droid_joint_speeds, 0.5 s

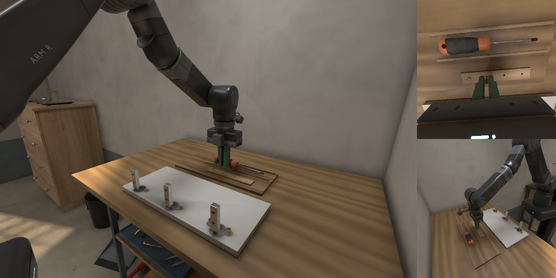R joints -16 58 63 0 58 3, 674 114 850, 0 0 -100, 23 -97 0, 8. Torso joints 455. Base. Camera 248 -323 1120, 61 74 -28, 77 -64 -1

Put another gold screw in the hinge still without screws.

[-0.18, -0.31, 0.62, 0.00, -0.31, 0.18, 1.00, 0.000, 0.000, 0.000, 0.000]
